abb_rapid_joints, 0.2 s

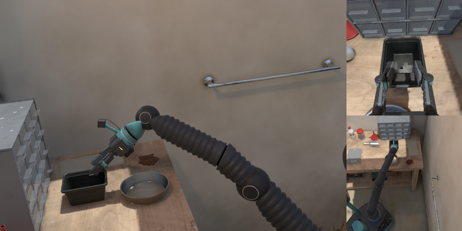R joints -14 35 29 26 69 150, 777 276 989, 57 56 -60, 70 -71 0, 41. Torso joints 151. Camera -80 1003 1584, 55 -75 -38, -83 -56 -9
MoveAbsJ [-14.0,35.2,29.3,25.9,68.6,150.3], vmax, fine, tool0;
g_MoveTo 41.4;
Set_torso [150.7];

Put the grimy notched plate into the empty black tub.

MoveAbsJ [-13.9,35.1,29.7,26.0,68.4,150.1], vmax, fine, tool0;
g_MoveTo 35.1;
